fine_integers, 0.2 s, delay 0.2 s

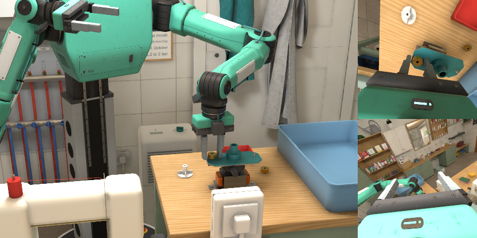R 500 -167 504, 73 68 -7, 67 -72 -17, 110. L 626 86 111, 0 -1 -100, 24 97 -1, 35. Base. Camera 1683 -672 733, -79 48 -37, 52 85 0
49982,-16747,50416,-18553,-5562,-16119,11000,62635,8563,11130,3757,31178,-144,3530,0,0,0

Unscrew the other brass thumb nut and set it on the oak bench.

49988,-16756,50412,-18565,-5567,-16110,11000,62625,8581,11123,3428,31215,-132,30,14,-5,-1
